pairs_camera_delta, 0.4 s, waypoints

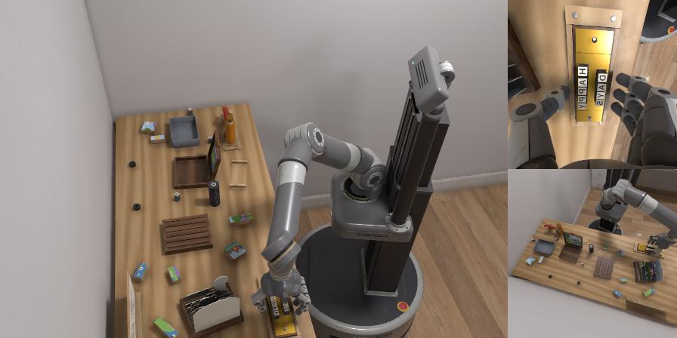R 79 401 1559, 4 68 73, 98 -16 10, 78, tips 0 -52 176, 30 49 178, 0 49 178, -30 49 178. Base. Camera 1433, 1 -71 -71

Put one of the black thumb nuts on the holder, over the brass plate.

position x=+0 y=-28 z=-28 rotation rx=-1.9 ry=-1.4 rz=+1.9 grip=-1 thumb thumb_x=+0 thumb_y=+1 thumb_z=+0 index index_x=+0 index_y=+0 index_z=+0 middle middle_x=+0 middle_y=+0 middle_z=+0 ring ring_x=+0 ring_y=+0 ring_z=+0 | base forward=+0 left=+0 turn_left=+0.0
